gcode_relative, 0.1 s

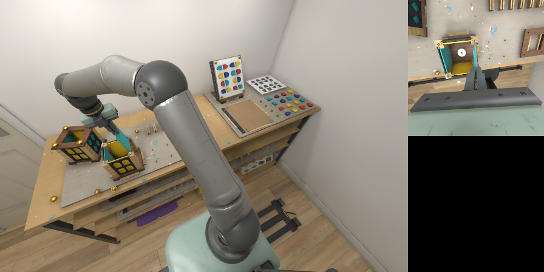R 551 262 253, 0 -14 -99, -1 -99 14, 2. Base. Camera 2 116 727, 58 -29 -76, -44 -90 0

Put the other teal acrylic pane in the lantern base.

G91 G1 X-0.4 Y-6.0 Z0.1 A2.8 B0.1 C0.0 S0.2
